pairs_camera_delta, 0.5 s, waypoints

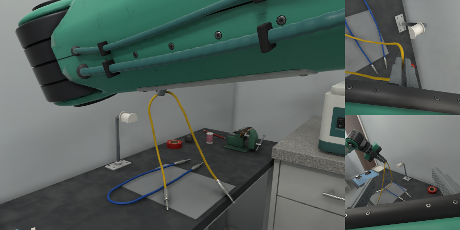R 368 -213 892, -99 8 -12, -14 -20 97, 110. L -31 -68 721, -36 72 60, -30 -70 65, 5. Camera 1199, 1 -98 -21

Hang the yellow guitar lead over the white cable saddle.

R: position x=+0 y=+0 z=+0 rotation rx=+0.1 ry=+0.0 rz=+0.0 | L: position x=-70 y=+30 z=+45 rotation rx=-0.3 ry=-6.6 rz=-2.7 grip=-5
